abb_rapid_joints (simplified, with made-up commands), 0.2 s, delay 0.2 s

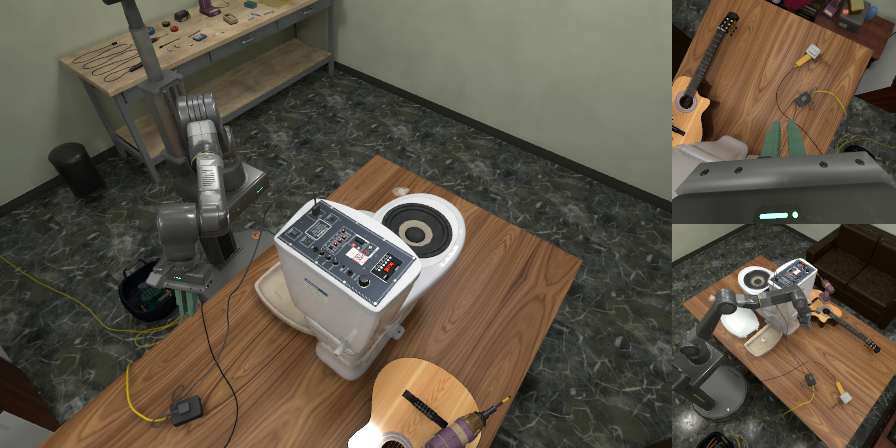R joints 42 49 34 -10 78 26, 533 -564 547, 12 -35 -93, -92 -39 3, 9. Torso joints 526. Camera 1033 -745 1351, -34 55 -77, 85 53 1
MoveAbsJ [41.8,49.1,34.3,-10.5,77.7,25.6], v10, fine, tool0;
g_MoveTo 9.4;
Set_torso [526.3];

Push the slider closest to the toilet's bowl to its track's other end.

MoveAbsJ [38.2,46.4,22.9,-4.6,90.7,9.4], v400, fine, tool0;
g_MoveTo 0.0;
